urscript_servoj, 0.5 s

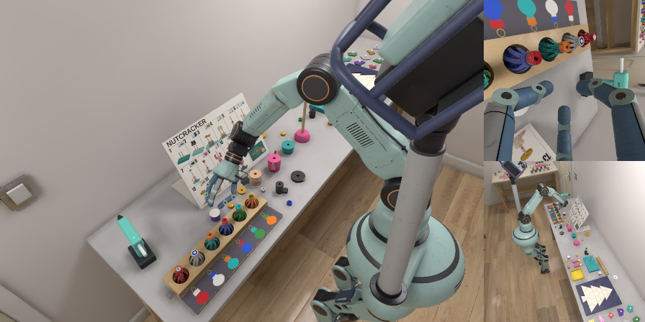R joints -10 34 103 66 54 -88, 468 277 147, -4 76 -65, 68 50 53, 35, tips 0 -25 147, 22 13 147, -22 13 147. Torso joints 282. Base. Camera -56 686 970, 49 -53 -70, -77 -63 -6
servoj([-0.1726, 0.5867, 1.7924, 1.1542, 0.9400, -1.5356])
rq_move(193)
set_thumb([0.000, -0.025, 0.147])
set_index([0.022, 0.013, 0.147])
set_middle([-0.022, 0.013, 0.147])
set_torso([0.282])
set_base([0.000, 0.000, 0.0000])

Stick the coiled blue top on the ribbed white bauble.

servoj([-0.0928, 0.3369, 2.0616, 0.6481, 0.7792, -1.5126])
rq_move(201)
set_thumb([0.000, -0.023, 0.147])
set_index([0.020, 0.012, 0.147])
set_middle([-0.020, 0.011, 0.147])
